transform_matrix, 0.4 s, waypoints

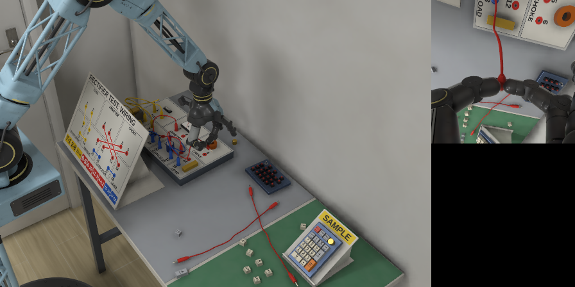R 657 -151 175, 0 -8 -100, 99 16 -1, 3, tips 0 -16 158, 30 104 172, 0 11 161, -30 104 171. Base. Camera -204 -1207 1358, 49 58 -65, 76 -64 1
matrix: -0.158 0.987 0.004 0.657 0.984 0.157 -0.081 -0.151 -0.080 -0.008 -0.997 0.175; gripper: 0.003; thumb: 0.000 -0.016 0.158; index: 0.030 0.104 0.172; middle: 0.000 0.011 0.161; ring: -0.030 0.104 0.171
base: 0.000 0.000 0.000

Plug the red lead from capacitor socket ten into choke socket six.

matrix: -0.260 0.963 -0.073 0.681 0.940 0.270 0.209 -0.101 0.221 -0.014 -0.975 0.232; gripper: 0.001; thumb: 0.000 -0.001 0.148; index: 0.030 0.102 0.173; middle: 0.000 -0.013 0.145; ring: -0.030 0.102 0.173
base: 0.000 0.000 -0.001
